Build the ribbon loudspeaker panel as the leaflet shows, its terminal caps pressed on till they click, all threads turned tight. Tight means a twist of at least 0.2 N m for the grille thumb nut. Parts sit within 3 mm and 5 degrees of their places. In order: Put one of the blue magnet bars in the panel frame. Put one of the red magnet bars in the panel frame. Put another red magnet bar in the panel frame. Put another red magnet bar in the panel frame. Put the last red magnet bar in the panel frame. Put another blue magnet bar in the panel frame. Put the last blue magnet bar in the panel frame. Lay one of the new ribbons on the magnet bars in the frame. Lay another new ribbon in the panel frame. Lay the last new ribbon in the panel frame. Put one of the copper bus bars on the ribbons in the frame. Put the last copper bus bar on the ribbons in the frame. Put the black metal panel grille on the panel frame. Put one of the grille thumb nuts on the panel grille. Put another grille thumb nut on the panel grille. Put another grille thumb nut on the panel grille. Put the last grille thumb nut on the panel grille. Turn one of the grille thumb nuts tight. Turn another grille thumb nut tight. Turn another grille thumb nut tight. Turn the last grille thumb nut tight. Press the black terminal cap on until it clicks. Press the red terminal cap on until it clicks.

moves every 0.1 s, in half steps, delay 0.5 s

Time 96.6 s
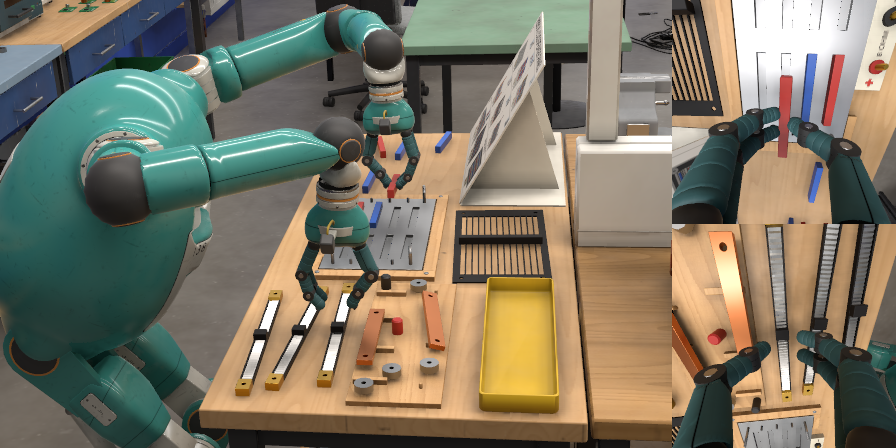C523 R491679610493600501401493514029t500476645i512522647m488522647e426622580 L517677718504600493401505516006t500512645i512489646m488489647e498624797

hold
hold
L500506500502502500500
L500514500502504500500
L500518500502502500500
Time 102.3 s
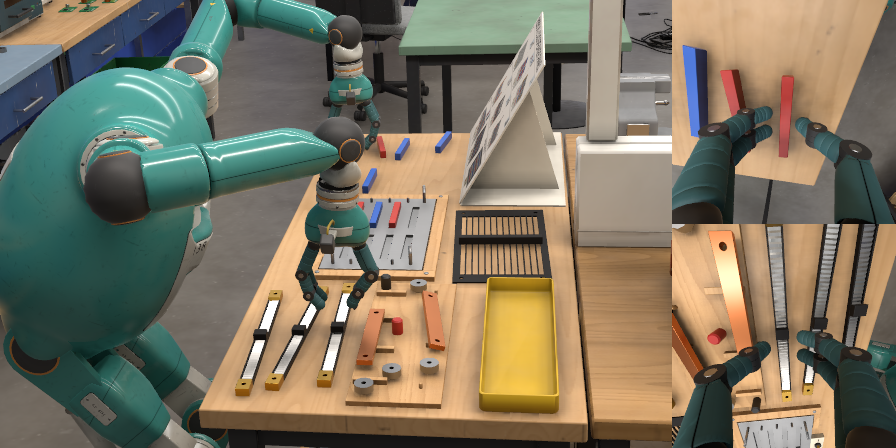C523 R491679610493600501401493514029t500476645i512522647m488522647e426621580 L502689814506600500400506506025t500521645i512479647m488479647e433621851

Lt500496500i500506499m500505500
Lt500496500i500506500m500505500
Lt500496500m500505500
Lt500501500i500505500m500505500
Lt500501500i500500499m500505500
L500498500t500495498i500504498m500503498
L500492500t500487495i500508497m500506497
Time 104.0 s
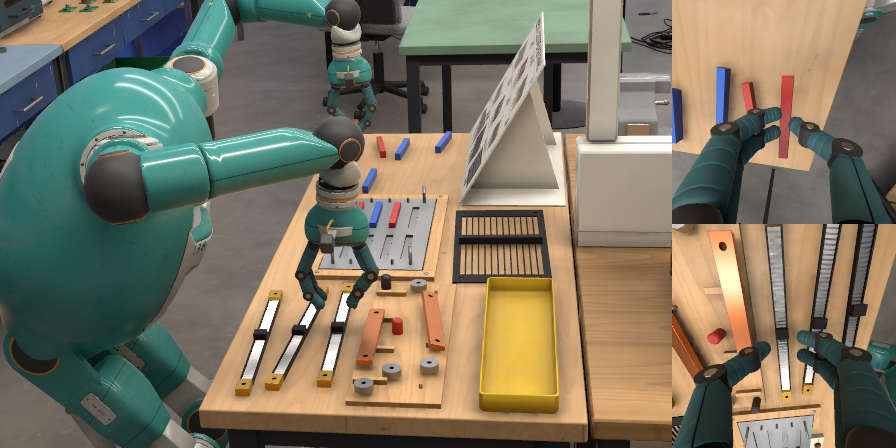C523 R491679610493600501401493514029t500476645i512522647m488522647e426621580 L501676807506600499400506507007t500513645i512490647m488490646e436620850

R500500500 L495500373496504501500e603498426
L497500374e599498415
L497500374496502499500e591496404
L495500373e581492396
L495500373498504498500e571492388
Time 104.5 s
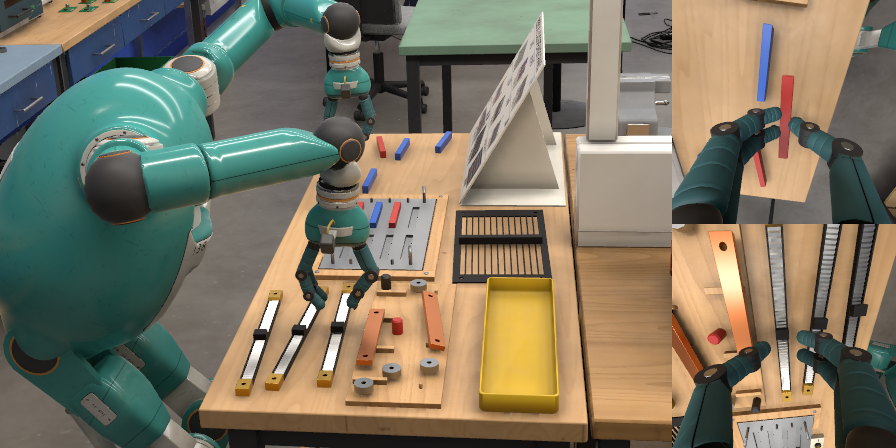C523 R491679610493600501401493514029t500476645i512522647m488522647e426622580 L500675774505600498401505509007t500513645i512490647m488490646e462622841

L497500372498504500500e561496379
L497500374496504501500e548498382
L495498373e535494381
L495498373496502499500
L495502376498504498500
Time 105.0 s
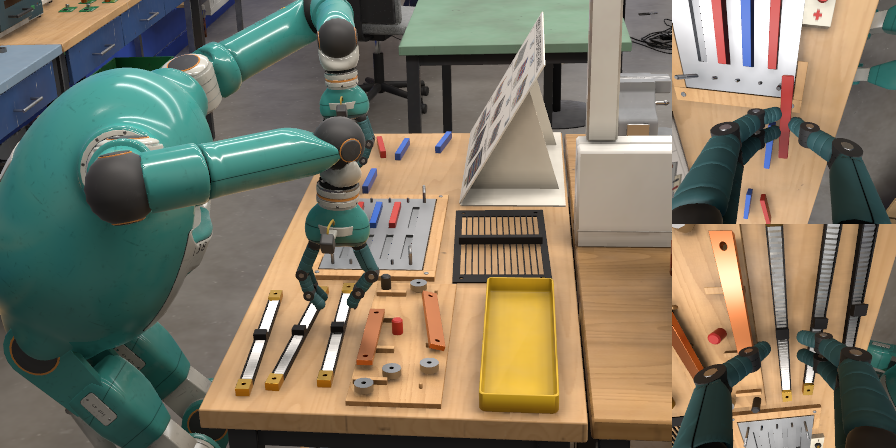C523 R491679611493600501401493514029t500476645i512522647m488522647e426621580 L497675739505600496401505511007t500513645i512490647m488490646e488620816

L497514386498504498500
L497528405
L499536445
L500538482
L500524500
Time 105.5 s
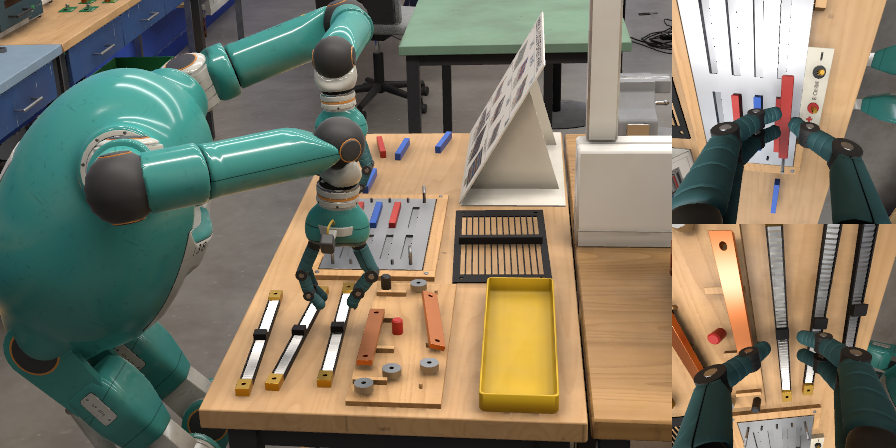C523 R491679611493600501401493514029t500476645i512522647m488522647e426622580 L495675704504600494401505514007t500513645i512490647m488490646e499619783

L500508502
L500500500498500500500
hold
hold
L500502502494500499500
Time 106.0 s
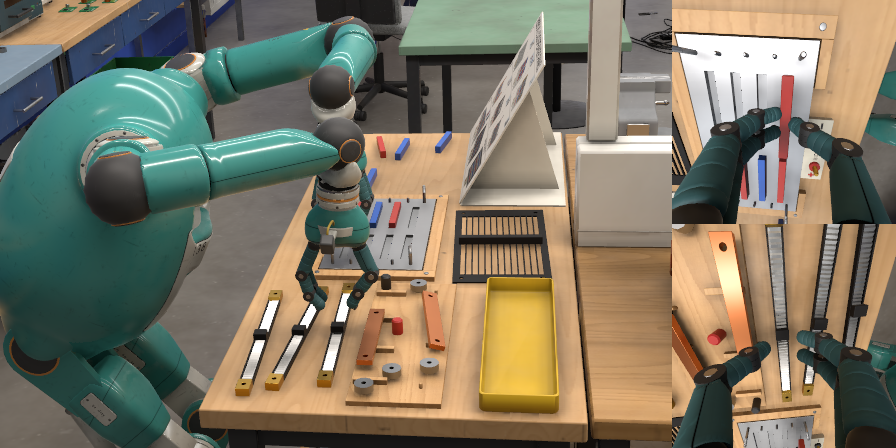C523 R491679610493600501401493514029t500476645i512522647m488522647e426622580 L494682684504600493401505515007t500513645i512490647m488490646e500623763

L500506502490500500500
L500508502492500502500
L502510502
L500512500
L500512500e500498500
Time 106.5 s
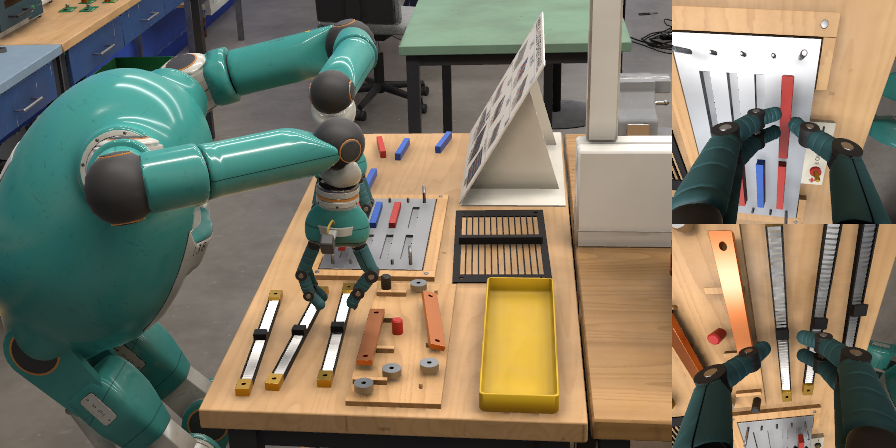C523 R491679610493600501401493514029t500476645i512522647m488522647e426622580 L494683684504600492401505515007t500513645i512490647m488490646e501624763

L500508502
L501502506504500499500
L501502504508500498500
L500506498512500498500
L500506498510500498500
